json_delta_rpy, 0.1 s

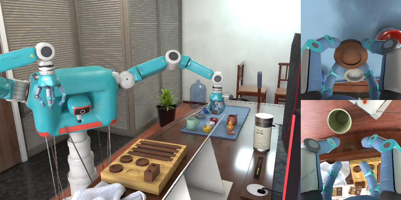R 310 -137 280, -1 0 -100, 24 97 0, 51, tips 0 -32 123, 32 0 123, 0 32 123, -32 0 123. L 213 801 56, 0 -1 -100, 96 -28 0, 48, tips 0 31 122, 31 0 122, 0 -31 122, -31 0 123. Base. Camera 1416 -214 564, -87 41 -26, 44 90 -3

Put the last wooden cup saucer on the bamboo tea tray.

{"right": {"grip": 0.41}, "left": {"position": {"x": 12.0, "y": -19.7, "z": 6.1}, "grip": 0.26}}
